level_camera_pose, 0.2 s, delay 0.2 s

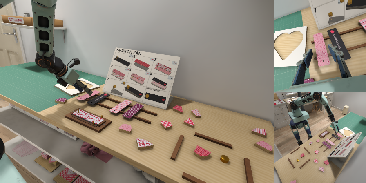R -269 358 793, 34 74 58, 86 0 -51, 62. Camera 413, 3 40 92, 100 -7 0
R433590448534574558586500449062

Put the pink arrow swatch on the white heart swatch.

R433595449534574558586500449035
